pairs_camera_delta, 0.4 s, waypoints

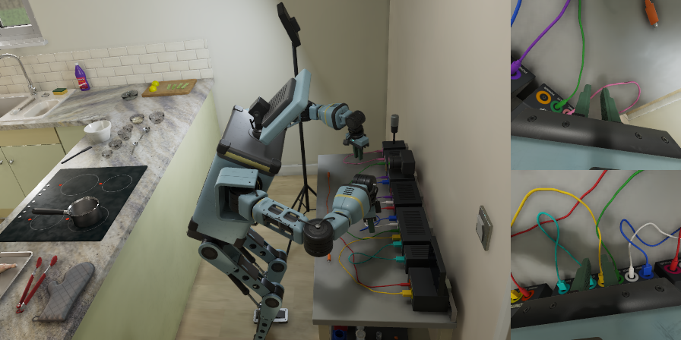R 449 222 1698, 26 82 50, 14 -55 83, 20. L 506 -67 2153, 21 80 57, -52 -40 75, 19. Base. Camera 1239, -13 -84 -53

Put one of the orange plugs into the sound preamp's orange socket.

R: position x=+0 y=+0 z=+0 | L: position x=-79 y=+20 z=-7 rotation rx=-3.3 ry=-28.3 rz=-19.1 | base forward=+0 left=+0 turn_left=+0.0
